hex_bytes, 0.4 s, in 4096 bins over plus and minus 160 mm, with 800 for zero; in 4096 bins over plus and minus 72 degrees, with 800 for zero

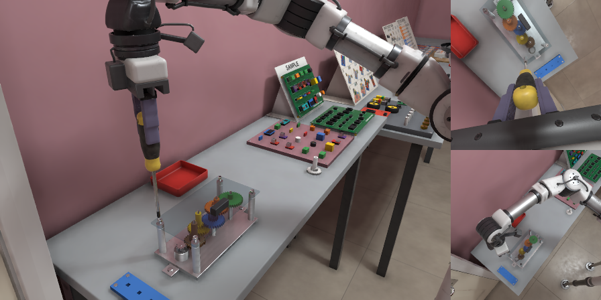R -122 216 501, 3 100 1, 49 0 -87, 31. Base. Camera 1275, 0 44 90, 100 -1 0

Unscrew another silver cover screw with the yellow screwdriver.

80C7E68037E37F9D88CD9800800800
